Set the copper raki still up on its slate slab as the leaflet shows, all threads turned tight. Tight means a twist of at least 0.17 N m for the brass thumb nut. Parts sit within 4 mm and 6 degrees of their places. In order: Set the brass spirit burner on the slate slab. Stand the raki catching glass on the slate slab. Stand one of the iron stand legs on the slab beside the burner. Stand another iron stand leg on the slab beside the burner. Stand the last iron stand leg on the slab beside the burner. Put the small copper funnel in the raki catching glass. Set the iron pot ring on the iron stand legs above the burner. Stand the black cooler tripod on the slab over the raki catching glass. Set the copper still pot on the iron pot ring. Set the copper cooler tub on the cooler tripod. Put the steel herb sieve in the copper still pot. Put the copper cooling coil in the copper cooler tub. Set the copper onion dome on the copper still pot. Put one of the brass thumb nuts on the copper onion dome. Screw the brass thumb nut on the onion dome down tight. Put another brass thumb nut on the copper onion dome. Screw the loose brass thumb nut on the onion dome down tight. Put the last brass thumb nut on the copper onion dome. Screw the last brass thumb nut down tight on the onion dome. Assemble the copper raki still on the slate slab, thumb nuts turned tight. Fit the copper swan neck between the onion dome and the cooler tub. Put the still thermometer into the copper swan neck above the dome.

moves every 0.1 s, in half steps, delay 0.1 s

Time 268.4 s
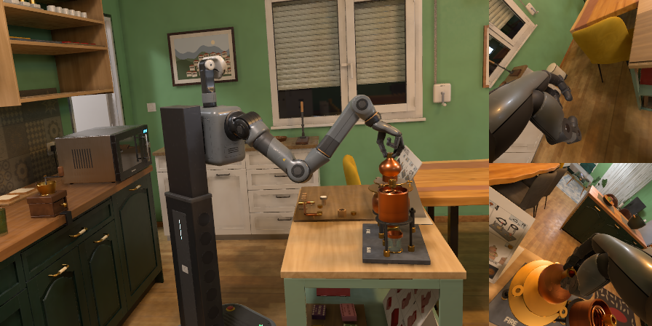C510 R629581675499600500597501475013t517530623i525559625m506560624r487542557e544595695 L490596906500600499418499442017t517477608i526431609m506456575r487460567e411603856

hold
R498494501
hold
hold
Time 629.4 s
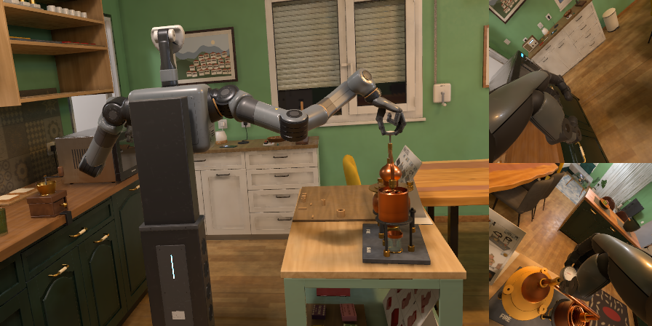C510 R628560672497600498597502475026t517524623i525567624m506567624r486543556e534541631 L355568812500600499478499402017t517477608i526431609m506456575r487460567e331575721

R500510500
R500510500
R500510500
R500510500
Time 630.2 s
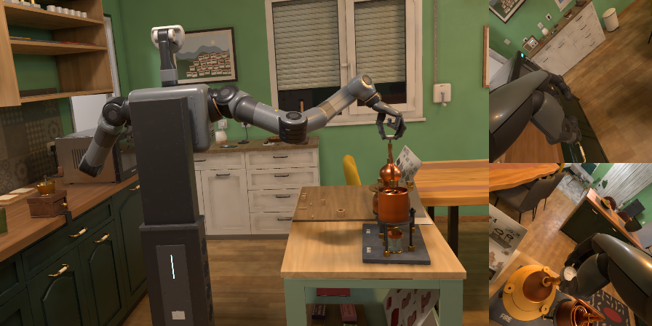C510 R628564672497600498597503476026t517524623i525567624m506567624r486543556e533543631 L355568812500600499478499402017t517477608i526431609m506456575r487460567e331575721

R500510500
hold
R500500500t502531489i499486496m500482492
R500500500t503533488i499485496m500481492
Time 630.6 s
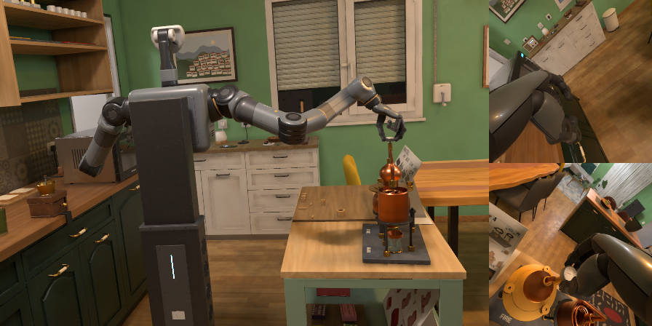C510 R628566672497600498597502476026t517524623i525567624m506567624r486543556e532543631 L355568812500600499478499402017t517477608i526431609m506456575r487460567e331575721

hold
Ri499485495
hold
hold
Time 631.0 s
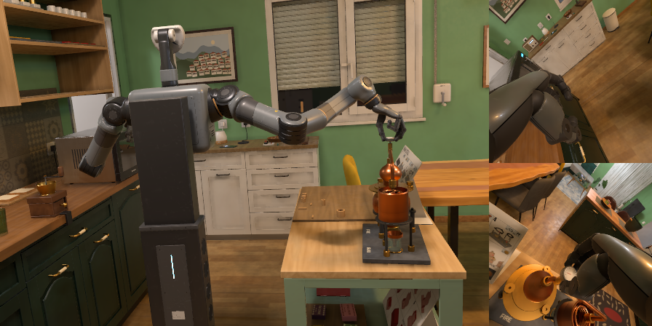C510 R628566672497600498597502476026t517525623i525567625m506567624r486543556e532543631 L355568812500600499478499402017t517477608i526431609m506456575r487460567e331575721

R497500499t502529490i499487496m500482492
hold
hold
hold
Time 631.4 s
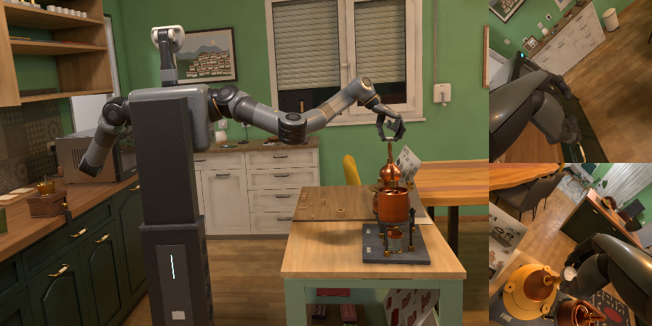C510 R628566672497600498597502476026t516524623i525566624m506567624r486543556e532543630 L355568812500600499478499402017t517477608i526431609m506456575r487460567e331575721

Rt501515496i500494498m500491496
Rt501500500i500499500m500499500
Rt500499500i500501500m500501500
Rt500499500i500502500m500502500
Rt500499500i500503500m500502500
Rt500498500i500503500m500503500
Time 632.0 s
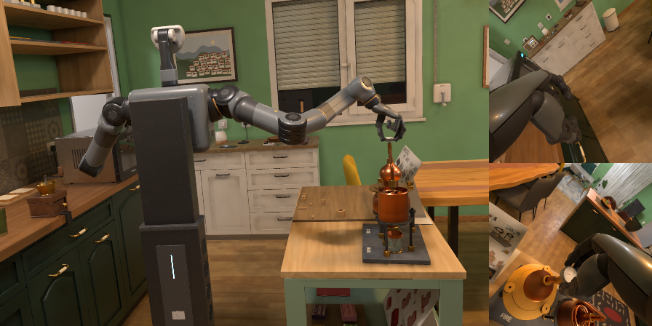C510 R628566672497600498597502476030t517522624i525568624m506569624r486543556e532543630 L355568812500600499478499402017t517477608i526431609m506456575r487460567e331575721

Rt500492500i501509500m500509500r500498504
Rt500489500i501513500m500513500r500497506
Rt500489500i501513500m500513500r500498507
Rr500499506
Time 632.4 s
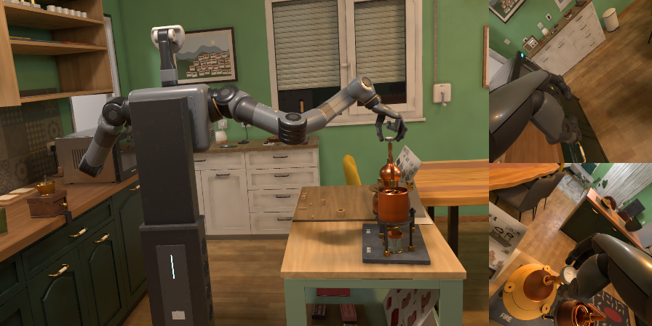C510 R628566672497600498597502476045t517515624i526577625m506577624r487541559e532543630 L355568812500600499478499402017t517477608i526431609m506456575r487460567e331575721

Rm500503500r500500505
hold
hold
hold
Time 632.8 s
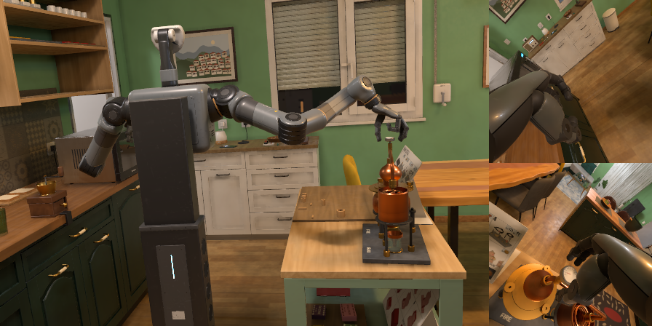C510 R628566672497600498597502476060t516509624i527584625m506585624r487540566e532543630 L355568812500600499478499402017t517477608i526431609m506456575r487460567e331575721

hold
hold
hold
hold
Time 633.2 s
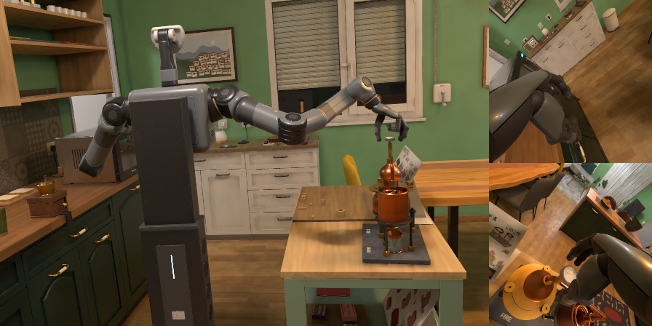C510 R628566672497600498597502476060t516508624i527584625m506585624r487540566e532543630 L355568812500600499478499402017t517477608i526431609m506456575r487460567e331575721

R500488500
R500466500
R495452491
R489450476
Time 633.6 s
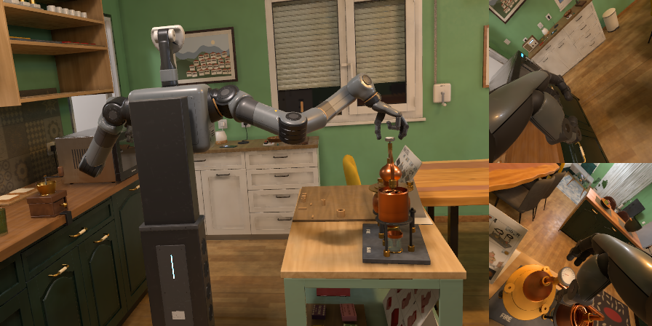C510 R628563672497600499597503476060t516508624i527585625m506585624r487540566e533542631 L355568812500600499478499402017t517477608i526431609m506456575r487460567e331575721

R486462467
R487480471
R486492469e488520496
R485498459e483526495
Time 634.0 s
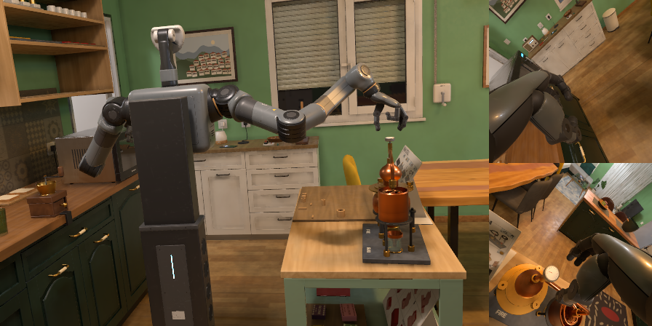C510 R625554667497600499597502476060t516508624i527585625m506585624r487540566e531541629 L355568812500600499478499402017t517477608i526431609m506456575r487460567e331575721

R477498444e473522484
R469496426e460516472
R469494426e460512472
R476494445e471504479
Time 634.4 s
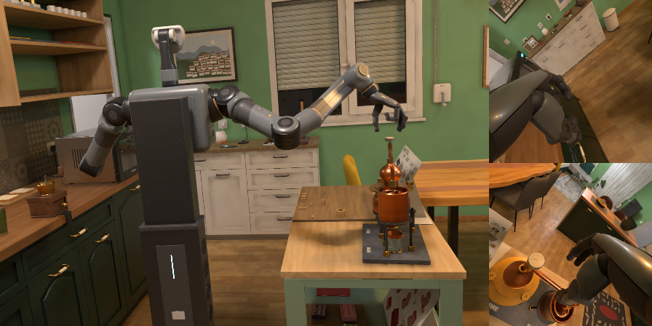C510 R620554655497600499597503476060t516508624i527585625m506585624r487540566e525546625 L355568812500600499478499402017t517477608i526431609m506456575r487460567e331575722

R486498469
R496500489
hold
hold
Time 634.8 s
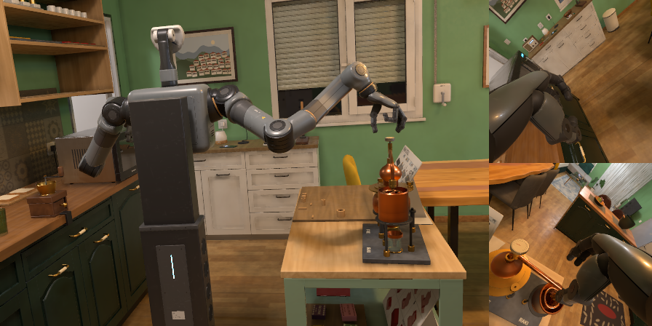C510 R617553647497600499597502476060t516508624i527585625m506585624r487540566e521547622 L355568811500600499478499402017t517477608i526431609m506456575r487460567e331575721

hold
hold
hold
hold
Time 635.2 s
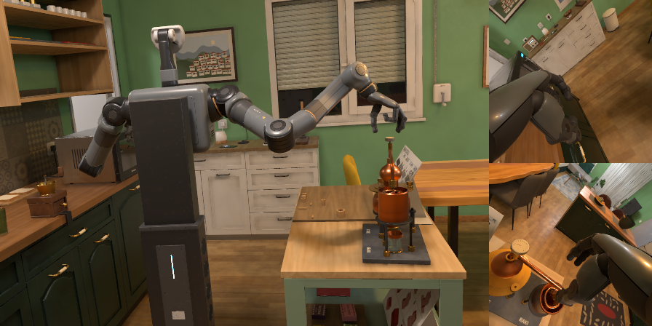C510 R617553647497600499597503476060t516508624i527585625m506585624r487540566e521547622 L355568811500600499478499402017t517477608i526431609m506456575r487460567e331575721

hold
hold
hold
hold
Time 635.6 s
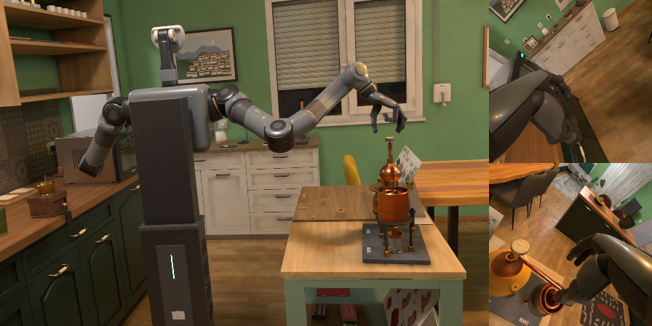C510 R617553647497600499597503476060t516508624i527585625m506585624r487540566e521547622 L355568812500600499478499402017t517477608i526431609m506456575r487460567e331575721

hold
hold
hold
hold
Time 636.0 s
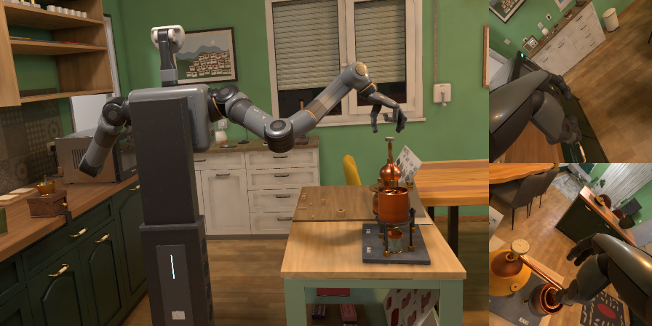C510 R617553647497600499597503476060t516508624i527585625m506585624r487540566e521547622 L355568812500600499478499402017t517477608i526431609m506456575r487460567e331575721

hold
hold
hold
hold
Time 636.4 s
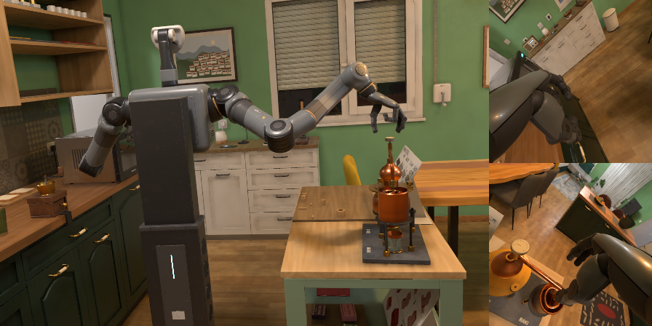C510 R617553647497600499597503476060t516508624i527585625m506585624r487540566e521547622 L355568812500600499478499402017t517477608i526431609m506456575r487460567e331575721

done
